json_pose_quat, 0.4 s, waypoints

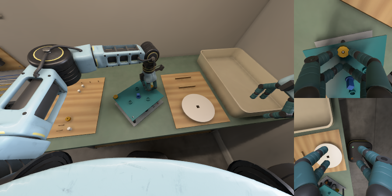R 315 -422 1038, 0 -1 -100, -100 -1 0, 63, tips 19 -40 131, 19 40 131, -19 40 131, -19 -40 131. L 499 9 895, 0 0 -100, -84 -54 0, 19, tips 19 18 131, 19 -17 131, -19 -6 127, -19 7 127. Base. Camera 124 1 1350, 55 3 -84, 4 -100 0
{"right": {"position": [0.315, -0.422, 1.038], "rotation": [0.002, 0.711, -0.703, 0.003], "gripper": 0.063, "thumb": [0.019, -0.040, 0.131], "index": [0.019, 0.040, 0.131], "middle": [-0.019, 0.040, 0.131], "ring": [-0.019, -0.040, 0.131]}, "left": {"position": [0.499, 0.009, 0.895], "rotation": [0.001, -0.877, 0.481, 0.000], "gripper": 0.019, "thumb": [0.019, 0.018, 0.131], "index": [0.019, -0.017, 0.131], "middle": [-0.019, -0.006, 0.127], "ring": [-0.019, 0.007, 0.127]}, "base": [0.000, 0.000, 0.000]}

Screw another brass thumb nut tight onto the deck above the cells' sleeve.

{"right": {"position": [0.314, -0.422, 1.038], "gripper": 0.064, "thumb": [0.019, -0.041, 0.131], "index": [0.019, 0.041, 0.131], "middle": [-0.019, 0.041, 0.131]}, "left": {"position": [0.507, 0.013, 0.895], "rotation": [0.001, -0.735, 0.678, 0.001], "gripper": 0.005, "thumb": [0.018, 0.009, 0.127], "index": [0.019, -0.002, 0.125], "middle": [-0.019, -0.004, 0.125], "ring": [-0.019, 0.005, 0.125]}}
